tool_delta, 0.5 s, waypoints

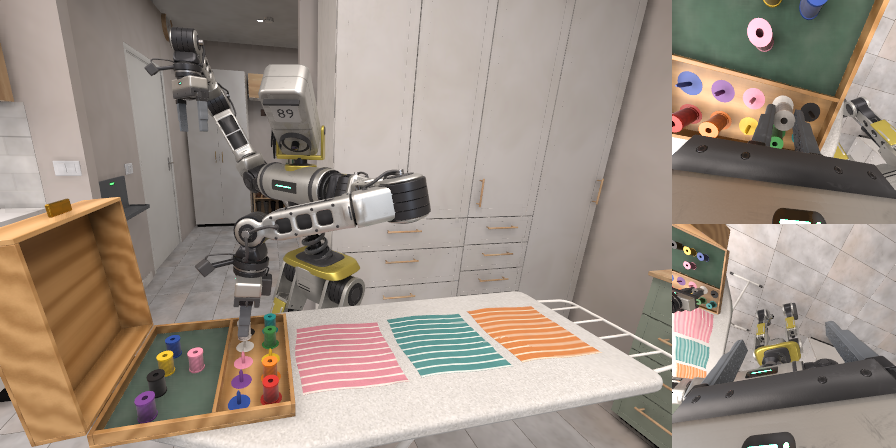R -391 -28 877, 0 100 0, -74 0 67, 110. L -181 373 557, -14 99 -3, -24 0 97, 25. Base. Camera 1310, 1 26 97, 100 -2 0

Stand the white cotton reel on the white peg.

L498500514500500500495 B500500500
